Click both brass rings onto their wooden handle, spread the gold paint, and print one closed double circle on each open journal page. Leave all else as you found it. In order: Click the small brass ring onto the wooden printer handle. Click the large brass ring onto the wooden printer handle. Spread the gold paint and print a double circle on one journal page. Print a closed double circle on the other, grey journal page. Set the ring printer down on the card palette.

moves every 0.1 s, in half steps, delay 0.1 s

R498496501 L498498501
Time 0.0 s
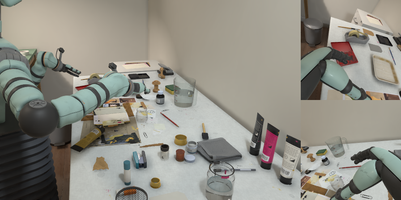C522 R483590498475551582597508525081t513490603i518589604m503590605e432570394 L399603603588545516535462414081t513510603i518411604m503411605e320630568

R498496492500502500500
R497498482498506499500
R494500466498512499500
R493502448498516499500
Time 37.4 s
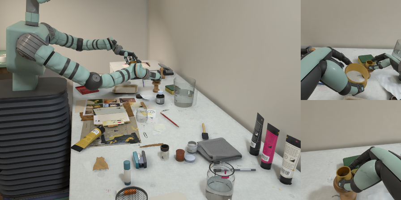C522 R509623639511563577599497488014t513519605i513556605m505536560e428598555 L471600657537564433413500451027t510488604i514433606m505463553e372583716

Rm500500497
R498496499t501509498i501491498
Rt500506499i500493499m500500497
R498498499502500501500t500504499i500496499m500501498
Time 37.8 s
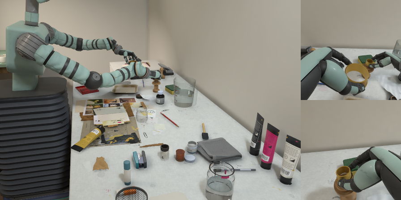C522 R508621639511563577599497488014t514520605i513556605m505536557e429597554 L471600657538564433413500451027t512488605i514433606m505463553e372582716

R495500497504500501500m500501499
R496502495506500498500m500500501
R496506495506500498500 Lt504479496
R496510495506500498500
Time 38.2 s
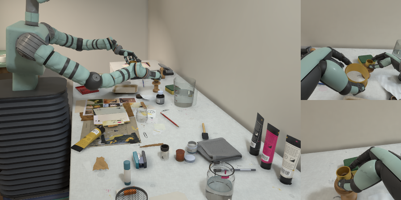C522 R508622639511561579599497488015t514519605i512556605m505537555e428598554 L471600657538564433413500451027t512488605i514433606m505463553e372582716

R497508497
R498504499
hold
hold
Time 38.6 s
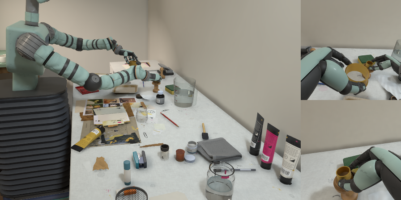C522 R508624639511559580599497488015t514519605i513556605m506536556e427599554 L471600657538564433413500451028t514488605i514433605m505463553e372582716

hold
R498498499
hold
R498500499
hold
Rt501506499i501495499
Rt501507499i501493499
Rt501509498i501492498m500501499
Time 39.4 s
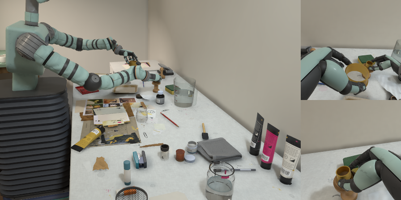C522 R508624639511559580599497488014t515519605i513556605m506536556e427599554 L471600657538564433413500451028t514488605i514433605m505463553e372582716

Rt500504499i500496499m500500499
Rt499500500i500501500m500499500
Rt499499500i500502500m500499501
Rt500498500i500502500m500500501
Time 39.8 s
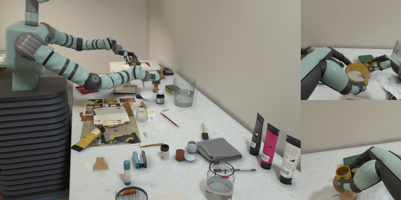C522 R508624639511559580599497488015t515518605i513557605m506536556e427599554 L471600657538564433413500451028t514488605i514433605m505463553e372582716

Rt500498500i500503500
Rt500497500i500503500
Rt499493500i500509500m500500502 L498496499
Rt498492500i500507500m500500504
Rt498497500m500500504
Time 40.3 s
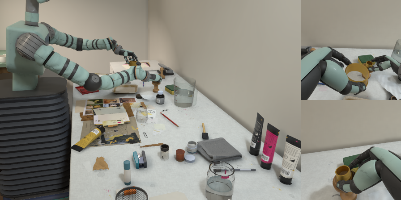C522 R508625639511559580599497488022t515515605i513562605m506536557e427599554 L471600657538564433413500451028t514488605i514433605m505463553e372582716

Rm500500503
Rt499502500m500500502 Lt500479495
R497494497
R496490499
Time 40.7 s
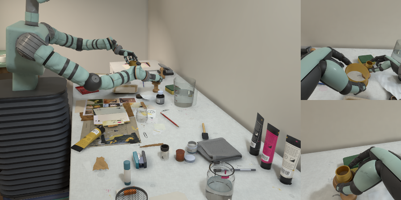C522 R508625639511559580599497488027t513511605i513567605m505536561e427599554 L471600657538564433413500451028t514488605i514433605m505463553e372582716

R496484499499500502500
R496478501495502504500
R497472503493502504500
R497470503493502504500 Lt503479496
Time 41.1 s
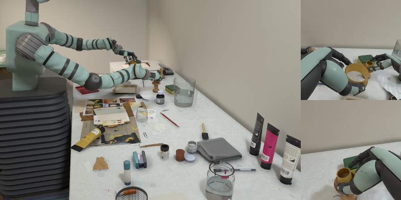C522 R508622639511561579599499487027t513512605i513567605m505536562e428599554 L471600657538564433413500451028t513488604i514433605m505463553e372582716

R496474501
R496484501496502501500
R498492499
R497494497500500500500
